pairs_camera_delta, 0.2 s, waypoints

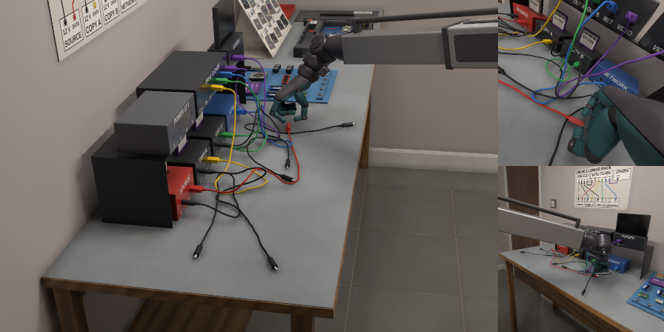R 116 -120 1874, 8 96 26, -100 8 2, 7, tips 18 29 104, 18 66 105, 6 37 87, -9 32 79, -18 32 70. Base. Camera 777, -4 -89 -46

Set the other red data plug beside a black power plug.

position x=-4 y=+17 z=+2 rotation rx=+0.1 ry=-0.3 rz=-0.4 grip=+1 thumb thumb_x=+0 thumb_y=-1 thumb_z=+0 index index_x=+0 index_y=+1 index_z=+0 middle middle_x=+0 middle_y=+0 middle_z=+0 ring ring_x=+0 ring_y=-1 ring_z=-1 little little_x=+0 little_y=+0 little_z=+1 | base forward=+0 left=+0 turn_left=+0.0
